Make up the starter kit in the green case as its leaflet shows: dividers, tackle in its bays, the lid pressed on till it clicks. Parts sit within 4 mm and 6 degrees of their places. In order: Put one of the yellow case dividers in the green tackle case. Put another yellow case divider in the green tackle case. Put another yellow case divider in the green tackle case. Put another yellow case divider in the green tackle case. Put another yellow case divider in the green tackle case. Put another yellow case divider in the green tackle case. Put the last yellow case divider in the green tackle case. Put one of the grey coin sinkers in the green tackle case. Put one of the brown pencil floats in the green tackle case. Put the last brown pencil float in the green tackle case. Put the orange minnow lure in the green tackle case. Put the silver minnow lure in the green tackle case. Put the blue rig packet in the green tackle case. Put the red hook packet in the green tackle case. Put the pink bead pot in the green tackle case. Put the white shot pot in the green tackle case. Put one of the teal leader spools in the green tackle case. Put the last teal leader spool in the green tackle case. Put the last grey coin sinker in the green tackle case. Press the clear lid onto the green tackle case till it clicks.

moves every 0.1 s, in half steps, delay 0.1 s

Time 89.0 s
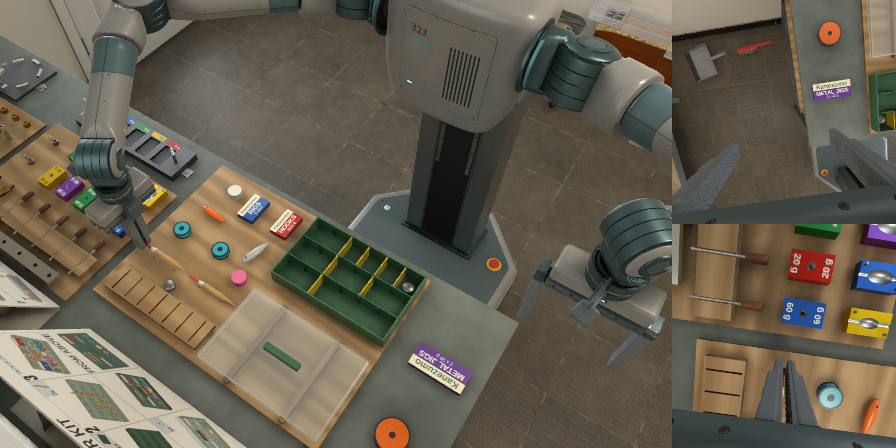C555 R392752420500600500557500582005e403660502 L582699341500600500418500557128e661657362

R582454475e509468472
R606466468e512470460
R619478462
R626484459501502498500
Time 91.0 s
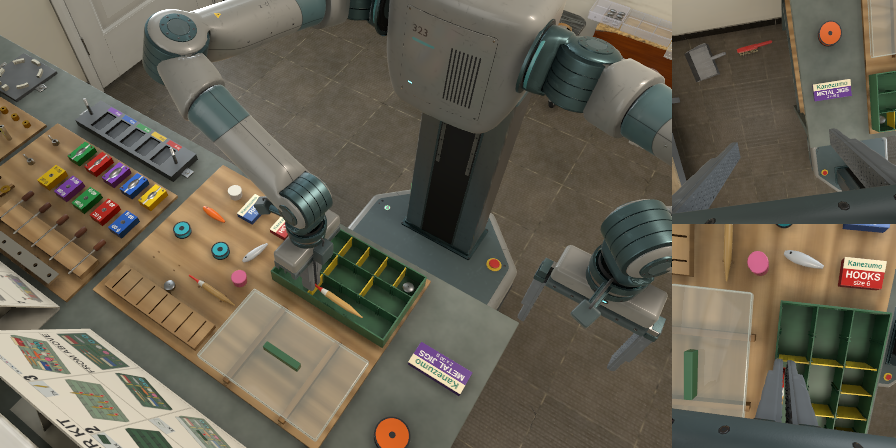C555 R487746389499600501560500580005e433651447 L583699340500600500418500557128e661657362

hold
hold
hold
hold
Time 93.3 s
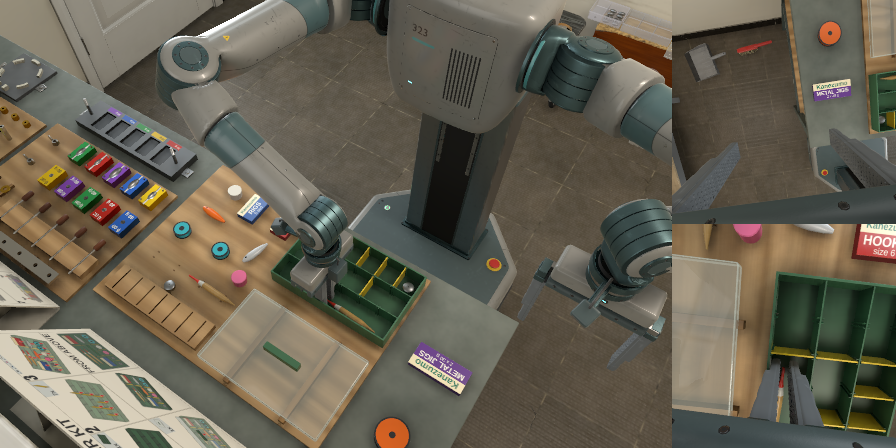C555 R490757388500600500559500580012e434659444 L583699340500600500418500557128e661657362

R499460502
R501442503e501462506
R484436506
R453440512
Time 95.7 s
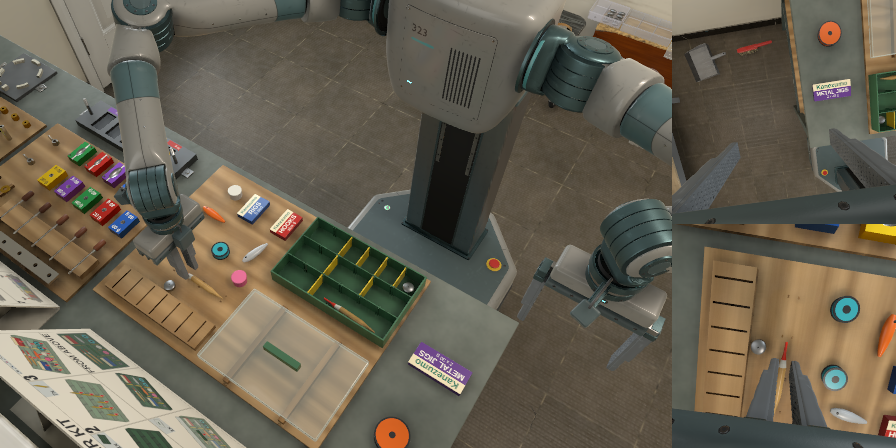C555 R420752402500600500556500583016e408659483 L582699340500600500418500557128e661657362

R453498534500504500500
R454498532
R472498520
hold
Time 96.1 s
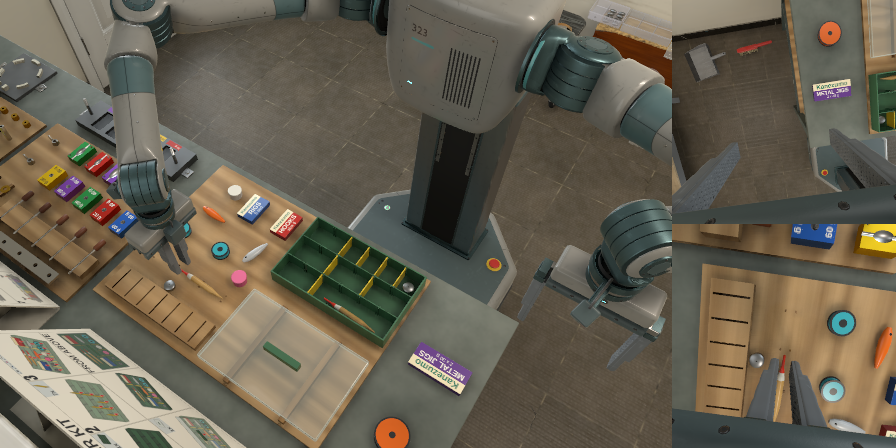C555 R413752406500600500558500582016e407659488 L582699341500600500418500557128e661657362

hold
hold
hold
R501482503
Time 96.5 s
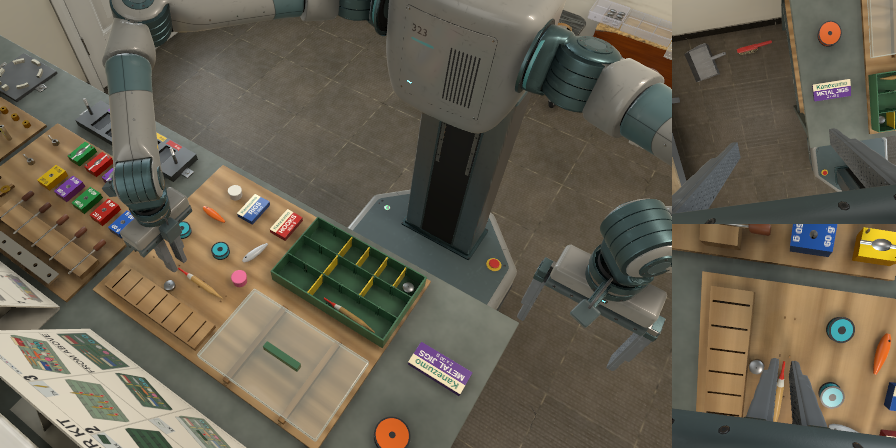C555 R413752406500600500558500582016e407659488 L583699340500600500418500557128e661657362

R506466499
R529460481e511476476
R555468465500500500484
R566486455
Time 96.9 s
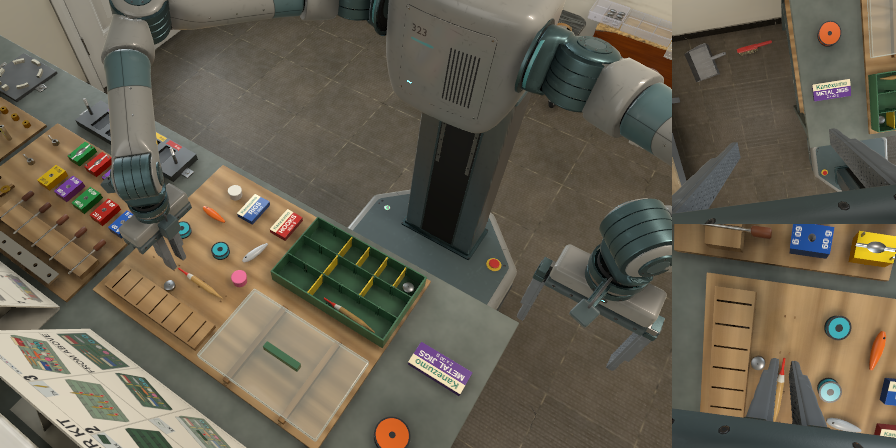C555 R417747404500600500558500582000e408656485 L582699341500600500418500557128e661657362

R558502460
R539508473
hold
hold
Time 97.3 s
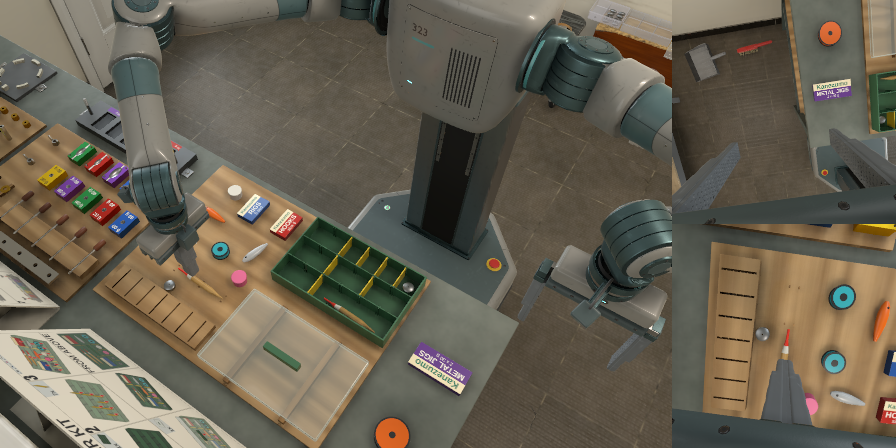C555 R424748398500600501558500582000e410656479 L583699340500600500418500557128e661657362

hold
hold
hold
R499512502
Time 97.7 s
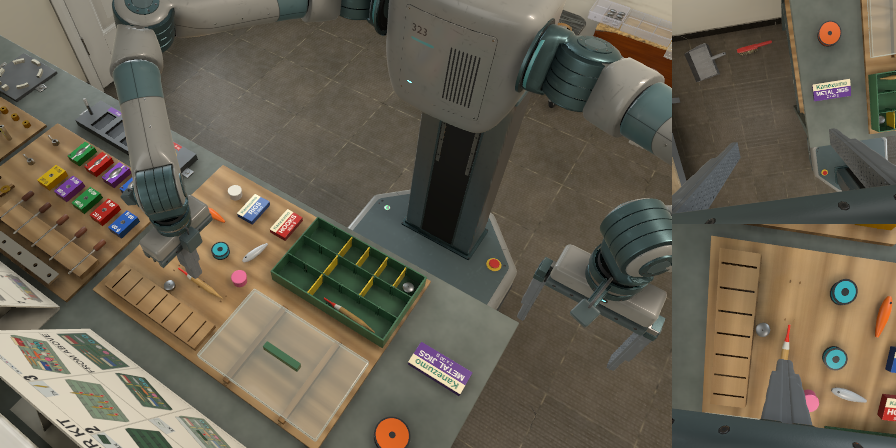C555 R424748398500600500558500582000e410656479 L583699340500600500418500557128e661657362

R499526502
R501536503
R501538503
R501532503
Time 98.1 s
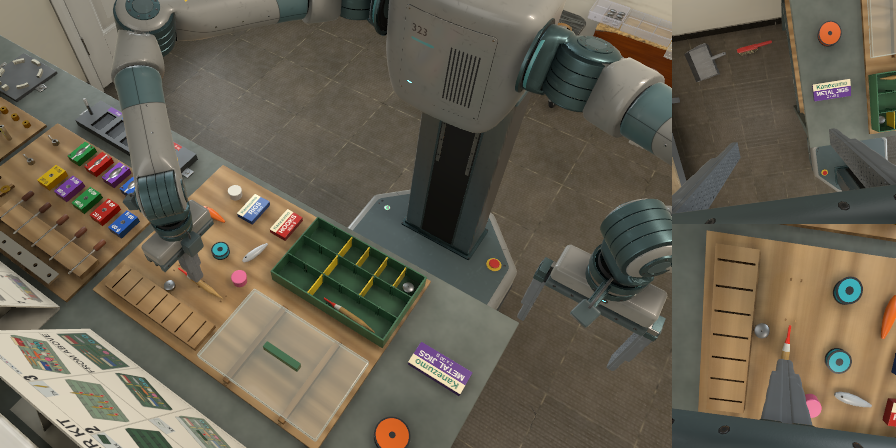C555 R424753398500600500558500582000e410659478 L582699340500600500418500557128e661657362

R501522503
R501512503
hold
R503500499
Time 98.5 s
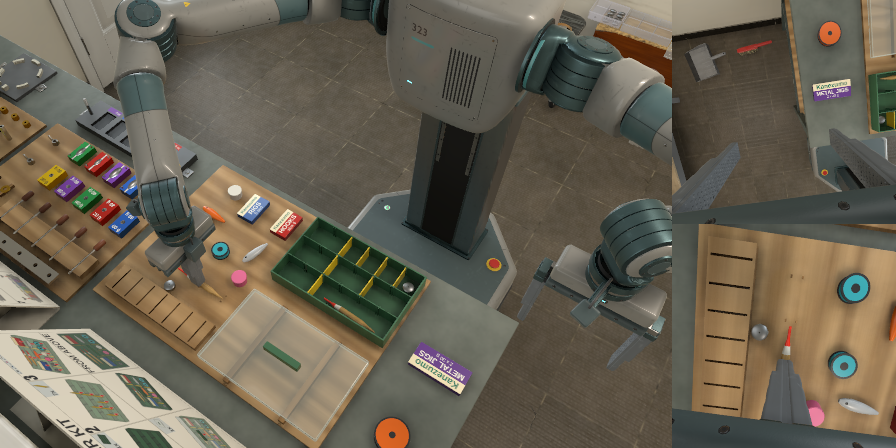C555 R424756398500600500558500582000e410661477 L582699340500600500418500557128e661657362

R506500499
R509500497
R509500497
R511500495
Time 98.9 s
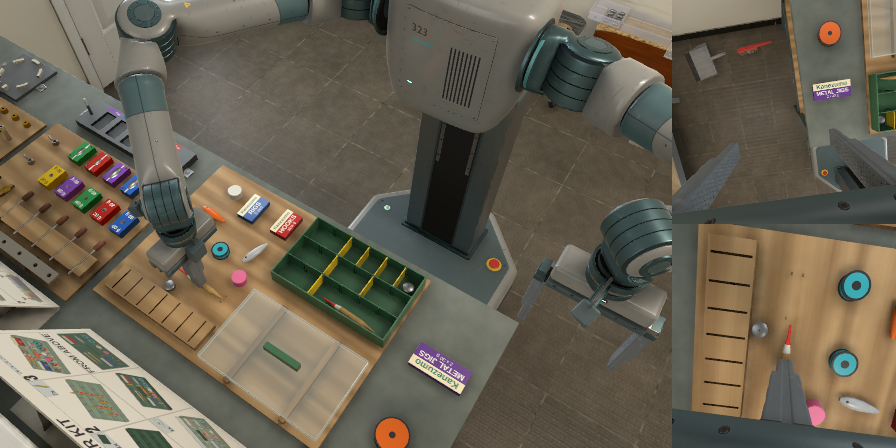C555 R426756397500600500558500582000e411661477 L583699340500600500418500557128e661657362

R511500495
R511500495
R509500497
hold
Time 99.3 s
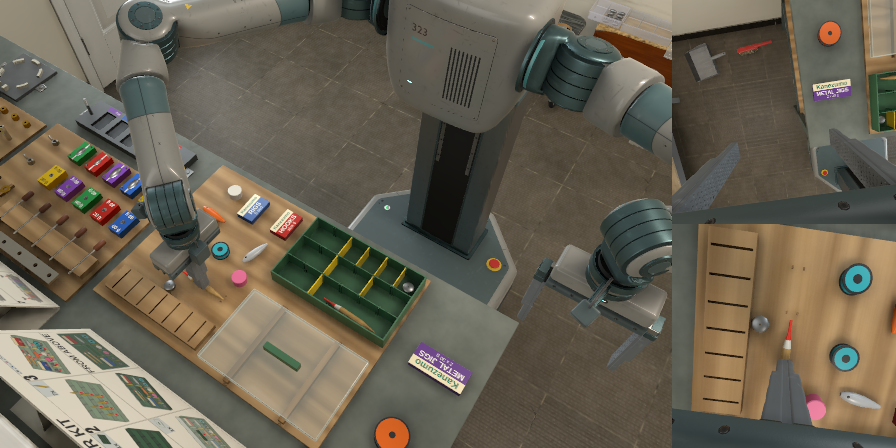C555 R427756396500600500558500582000e411661475 L583699340500600500418500557128e661657362

R503496499
R502484501
R500468500
R501454503e503472499
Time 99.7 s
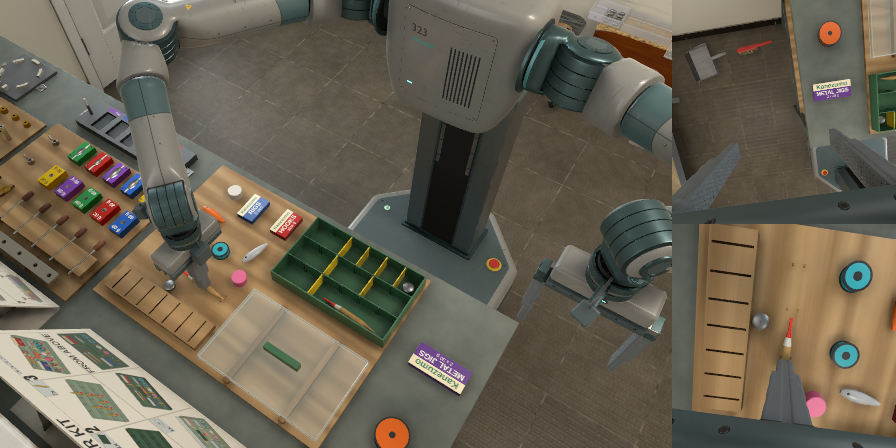C555 R428754396500600500558500582000e412660475 L582699340500600500418500557128e661657362

R501452503
R499464504
hold
hold
